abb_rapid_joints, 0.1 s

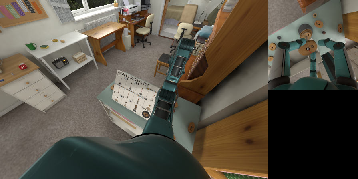R joints -7 60 82 7 -106 154, 643 50 1089, 2 -20 -98, -84 -53 9, 43, tips 0 -32 152, 21 12 151, -28 16 152. Torso joints 644. Base. Head 32 52. Camera 94 40 1532, 52 32 -79, 53 -85 0
MoveAbsJ [-6.7,60.0,81.8,7.4,-106.2,154.5], vmax, fine, tool0;
g_MoveTo 43.5;
Set_thumb [0.0,-32.4,152.1];
Set_index [21.5,12.4,150.5];
Set_middle [-28.4,16.4,152.1];
Set_torso [644.1];
Set_base [0.0,0.0,0.0];
Set_head [32.0,52.1];

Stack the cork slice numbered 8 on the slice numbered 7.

MoveAbsJ [-6.3,58.2,81.4,8.3,-104.5,154.7], vmax, fine, tool0;
g_MoveTo 28.9;
Set_thumb [0.0,-28.0,151.1];
Set_index [21.5,12.3,150.6];
Set_middle [-24.2,13.9,151.2];
Set_head [31.8,52.1];
